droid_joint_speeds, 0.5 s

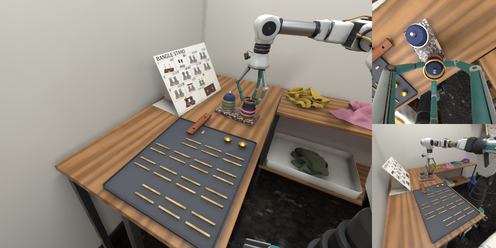R joints 109 88 -98 113 -89 93 1, 410 -412 109, 0 0 -100, -92 -40 0, 60, tips 0 -34 199, 32 19 199, -32 19 199. Torso joints 252. Camera 270 389 485, 42 -71 -56, -85 -52 1

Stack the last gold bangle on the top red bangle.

[-0.06, 0.01, -0.02, 0.00, -0.04, -0.08, 0.01, 0.64, 0.000, -0.021, 0.004, 0.032, 0.017, 0.006, -0.030, 0.016, 0.006, 0.000]
